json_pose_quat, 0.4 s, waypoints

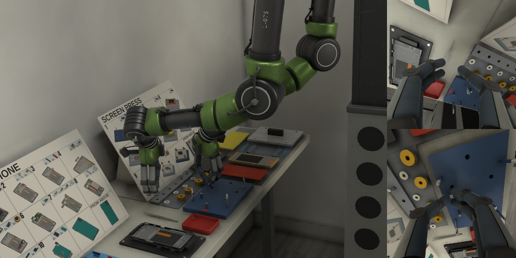R 382 33 850, 0 0 -100, -99 17 0, 0, tips 0 -9 145, 12 9 147, -12 5 146. L 465 207 893, 0 0 -100, 31 -95 0, 23, tips 0 21 146, 12 -20 147, -12 -20 147. Base. Camera -354 1346 1599, 47 -80 -36, -87 -48 -8
{"right": {"position": [0.382, 0.033, 0.850], "rotation": [0.002, 0.646, -0.763, -0.001], "gripper": 0.000, "thumb": [0.000, -0.009, 0.145], "index": [0.012, 0.009, 0.147], "middle": [-0.012, 0.005, 0.146]}, "left": {"position": [0.465, 0.207, 0.893], "rotation": [0.001, 0.988, 0.155, 0.000], "gripper": 0.023, "thumb": [0.000, 0.021, 0.146], "index": [0.012, -0.020, 0.147], "middle": [-0.012, -0.020, 0.147]}, "base": [0.000, 0.000, 0.000]}

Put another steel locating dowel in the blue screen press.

{"right": {"position": [0.380, 0.026, 0.846], "rotation": [0.020, 0.646, -0.763, 0.001], "thumb": [0.000, -0.007, 0.145], "index": [0.012, 0.005, 0.145], "middle": [-0.012, 0.004, 0.145]}, "left": {"position": [0.465, 0.208, 0.893], "thumb": [0.000, 0.020, 0.146], "index": [0.012, -0.019, 0.147]}}
